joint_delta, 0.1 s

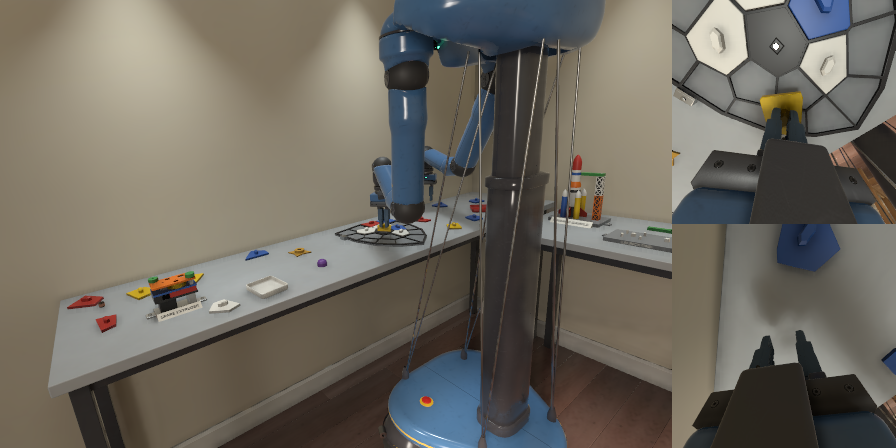R joints 21 28 74 0 -102 38, 563 -405 66, 0 0 -100, -86 -52 0, 34. L joints -28 -3 117 0 -113 -30, 364 63 68, 0 1 -100, -85 -53 0, 12. Torso joints 699. Base. Camera -644 957 445, 80 -53 -26, -57 -82 -8

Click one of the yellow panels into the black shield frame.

R549555408500538671500 L398534462504507638488 B500500500
